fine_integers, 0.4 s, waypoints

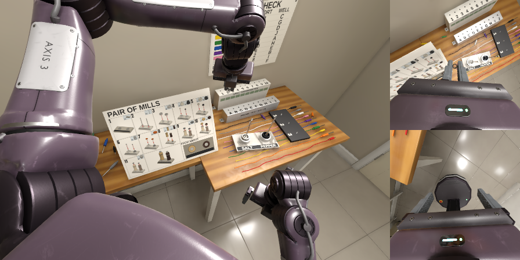R 371 -57 90, 0 0 -100, 0 -100 0, 110. L 607 214 328, 43 16 -89, 35 -94 0, 12. Base. Head 33 49. Camera 122 43 677, 54 36 -76, 55 -84 0
37131,-5725,8984,31408,7,-47,11000,60717,21407,32790,-29276,-5218,-7084,1151,0,0,0,5787,8584

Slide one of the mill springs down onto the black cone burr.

37095,-5811,8997,31400,2,-35,11000,60627,21285,32868,-29282,-5224,-7104,870,1671,-5343,-1624,5782,8587
